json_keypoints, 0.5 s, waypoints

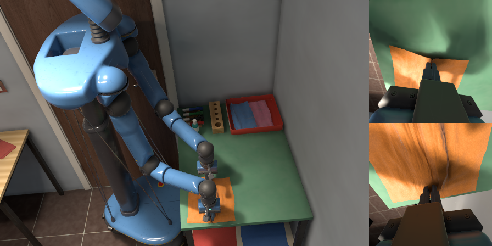R 411 -448 794, 0 -1 -100, 100 -5 0, 8. L 420 -250 817, 1 -1 -100, 100 -4 1, 2. Base. Camera 418 -1282 2217, -5 72 -69, 99 -3 -11
{"right": {"points": [410.9, -447.5, 913.6, 396.7, -447.6, 793.6, 424.8, -448.8, 793.6]}, "left": {"points": [419.4, -248.8, 936.5, 431.1, -250.5, 816.6, 409.1, -249.6, 816.4]}, "base": [0.0, 0.0, 0.000]}

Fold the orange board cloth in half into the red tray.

{"right": {"points": [410.9, -447.5, 920.5, 397.7, -447.6, 800.4, 425.7, -448.8, 800.6]}, "left": {"points": [419.4, -248.5, 939.8, 430.8, -249.7, 819.9, 409.5, -248.8, 819.7]}, "base": [0.0, 0.1, 0.000]}
